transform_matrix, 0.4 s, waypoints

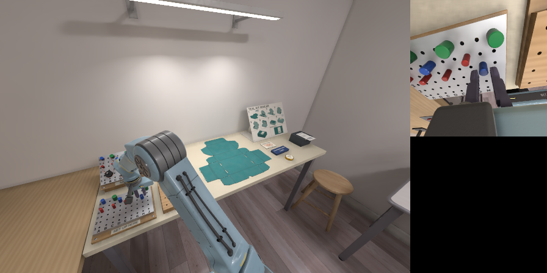R 549 257 37, 0 0 -100, -1 -100 0, 19. Camera 22 147 610, 79 -36 -50, -42 -91 0
matrix: 1.000 -0.005 0.003 0.549 -0.005 -1.000 -0.003 0.257 0.003 0.003 -1.000 0.037; gripper: 0.019

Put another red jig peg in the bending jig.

matrix: 1.000 -0.004 0.004 0.523 -0.004 -1.000 -0.003 0.199 0.004 0.003 -1.000 0.065
